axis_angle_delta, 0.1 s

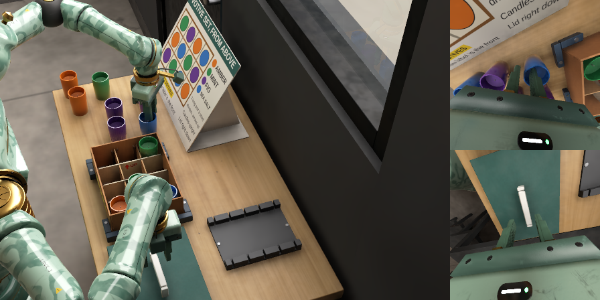R 388 -342 115, 1 -1 -100, 99 -15 1, 40. L 579 139 70, 0 0 -100, -72 -70 0, 20. Base. Camera 132 -1102 1258, 34 61 -71, 88 -47 2

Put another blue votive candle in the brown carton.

right position: 0.0 0.0 0.0
left position: 0.1 0.0 0.0; rotation: 0.20 0.97 0.15 0.1; gripper: 0.0
